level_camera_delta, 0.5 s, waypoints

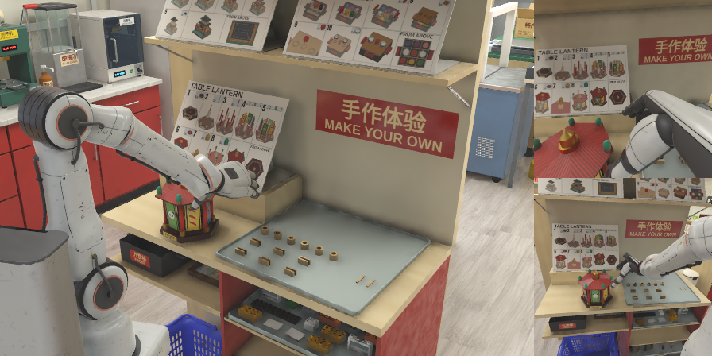R -136 681 1479, -27 75 60, 80 -17 58, 136, tips 22 -16 175, 30 142 179, 5 150 178, -17 150 173, -40 147 146. Base. Camera 831, 0 39 92, 100 0 0

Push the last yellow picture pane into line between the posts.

R480469512484483490499t500500500i500506497m500500500r500500500l500499501 B500500500
